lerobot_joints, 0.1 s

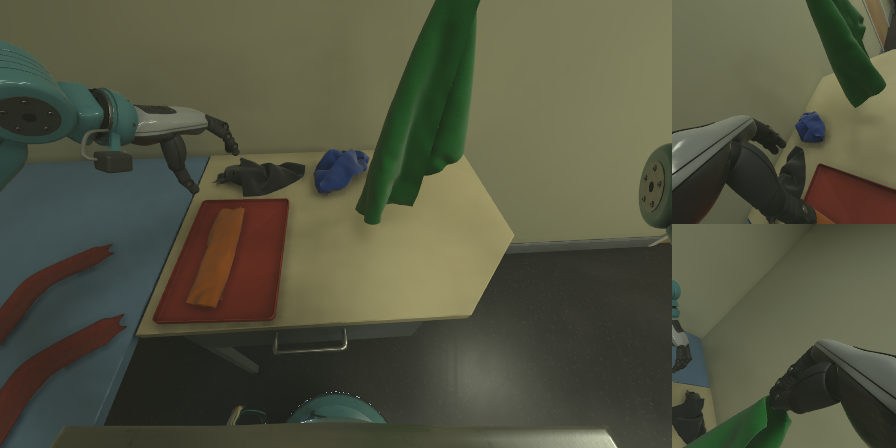R joints 89 31 -21 98 78 -82 4, 538 -133 1314, 37 44 -82, 52 63 58, 0, tips 14 39 126, 21 48 125, 5 48 124. L joints 63 58 -36 124 67 -75 23, 501 217 1055, 16 -9 -98, -85 50 -18, 84, tips 15 3 124, 21 -96 125, 4 -97 125. Torso joints 283. Base. Head 0 52. Camera 153 0 1332, 62 0 -78, 0 -100 0
{"right_j1.pos": 88.5, "right_j2.pos": 30.7, "right_j3.pos": -21.0, "right_j4.pos": 98.2, "right_j5.pos": 77.8, "right_j6.pos": -82.5, "right_j7.pos": 4.3, "right_grip.pos": 0, "right_thumb_x.pos": 13.8, "right_thumb_y.pos": 39.0, "right_thumb_z.pos": 125.7, "right_index_x.pos": 20.9, "right_index_y.pos": 47.6, "right_index_z.pos": 124.7, "right_middle_x.pos": 4.7, "right_middle_y.pos": 48.5, "right_middle_z.pos": 124.4, "left_j1.pos": 62.7, "left_j2.pos": 57.8, "left_j3.pos": -36.4, "left_j4.pos": 123.5, "left_j5.pos": 66.7, "left_j6.pos": -74.7, "left_j7.pos": 23.3, "left_grip.pos": 88, "left_thumb_x.pos": 14.7, "left_thumb_y.pos": 2.6, "left_thumb_z.pos": 124.1, "left_index_x.pos": 20.8, "left_index_y.pos": -96.0, "left_index_z.pos": 125.1, "left_middle_x.pos": 3.9, "left_middle_y.pos": -96.9, "left_middle_z.pos": 124.8, "t1.pos": 283.2, "forward.pos": 0.0, "left.pos": 0.0, "turn_left.pos": 0.0, "pan.pos": 0.0, "tilt.pos": 51.5}

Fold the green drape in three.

{"right_j1.pos": 86.2, "right_j2.pos": 30.9, "right_j3.pos": -21.6, "right_j4.pos": 97.4, "right_j5.pos": 77.5, "right_j6.pos": -80.9, "right_j7.pos": 2.8, "right_grip.pos": 0, "right_thumb_x.pos": 18.1, "right_thumb_y.pos": 70.2, "right_thumb_z.pos": 112.1, "right_index_x.pos": 18.9, "right_index_y.pos": 31.0, "right_index_z.pos": 116.9, "right_middle_x.pos": 5.2, "right_middle_y.pos": 41.5, "right_middle_z.pos": 120.5, "left_j1.pos": 60.0, "left_j2.pos": 56.5, "left_j3.pos": -36.0, "left_j4.pos": 122.0, "left_j5.pos": 65.2, "left_j6.pos": -74.3, "left_j7.pos": 21.9, "left_grip.pos": 88, "left_thumb_x.pos": 14.8, "left_thumb_y.pos": 2.6, "left_thumb_z.pos": 124.1, "left_index_x.pos": 20.8, "left_index_y.pos": -96.7, "left_index_z.pos": 125.1, "left_middle_x.pos": 3.8, "left_middle_y.pos": -96.7, "left_middle_z.pos": 124.8, "t1.pos": 307.3, "forward.pos": 0.1, "left.pos": -0.1, "turn_left.pos": 0.0, "pan.pos": 0.0, "tilt.pos": 51.5}
